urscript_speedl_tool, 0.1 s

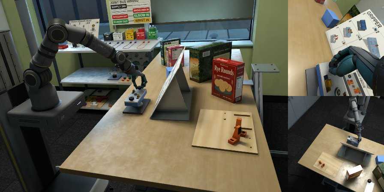R -71 492 1215, -2 100 -1, 93 2 38, 18, tips 12 23 104, 20 53 106, 5 54 105. Base. Camera 586, -4 41 91, 100 9 0

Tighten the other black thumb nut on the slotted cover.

speedl(in_tool([0.000, 0.000, 0.000, 0.08, 0.05, 1.69]), a=5)
rq_move(243)
set_thumb([0.000, 0.000, 0.000])
set_index([0.000, 0.000, 0.000])
set_middle([0.000, 0.000, 0.000])
set_base([0.000, 0.000, 0.00])
